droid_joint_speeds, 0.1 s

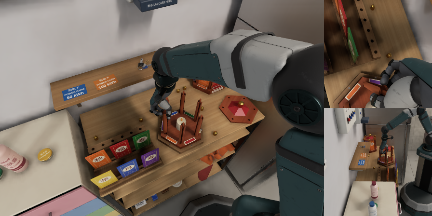R joints 46 22 103 53 -23, 374 -319 172, -53 20 -82, 76 -32 -57, 5, tips 18 51 119, 24 73 96, 5 69 102. Torso joints 576. Base. Camera 317 54 730, 13 -58 -80, -98 -20 -1

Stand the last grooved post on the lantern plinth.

[0.03, 0.02, 0.02, -0.05, 0.06, 1.00, 0.000, 0.000, 0.000, 0.000, 0.000, 0.000, 0.000, 0.000, 0.000, 0.000, 0.000, 0.000, 0.00]
